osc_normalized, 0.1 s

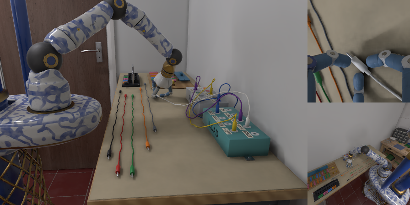R 474 346 858, -26 48 -84, 39 -74 -54, 28, tips 0 -22 133, 19 11 133, -19 11 133. Base. Camera 361 -862 1215, 8 95 -31, 100 -8 0

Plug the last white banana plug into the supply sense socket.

[0.004, 0.003, -0.005, 0.000, 0.000, 0.000, 0.60, 0.000, 0.000, 0.000, 0.000, 0.000, 0.000, 0.000, 0.000, 0.000, 0.000, 0.000, 0.000]
